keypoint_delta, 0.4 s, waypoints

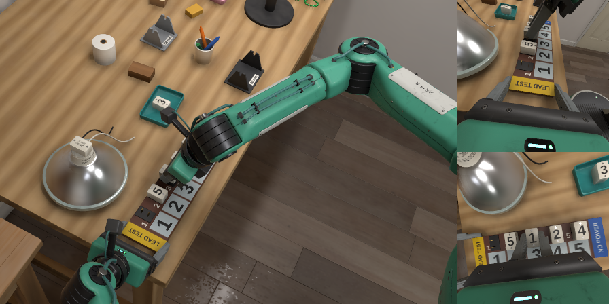R 1 936 585, -38 91 18, 44 1 90, 25. L -43 969 442, 36 57 74, 90 -1 -43, 90. Camera 985, 11 82 57, 99 -14 0

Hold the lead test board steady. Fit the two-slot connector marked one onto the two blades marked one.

R510504494493490531472489488 L501500502489503502508501494
